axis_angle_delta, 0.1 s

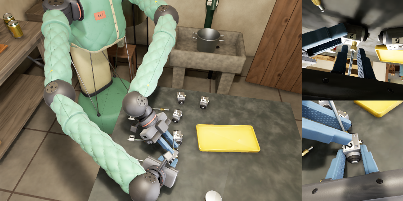R 988 -408 26, -21 81 -54, 97 25 0, 32. L 974 -380 59, 73 14 -66, -18 98 0, 20. Camera 1231 -762 786, -47 50 -73, 73 69 0

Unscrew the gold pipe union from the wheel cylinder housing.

right position: 0.0 0.0 -0.1; rotation: -0.83 -0.50 -0.27 0.3; gripper: 0.1
left position: -0.1 0.0 0.0; rotation: -0.25 0.13 -0.96 1.9
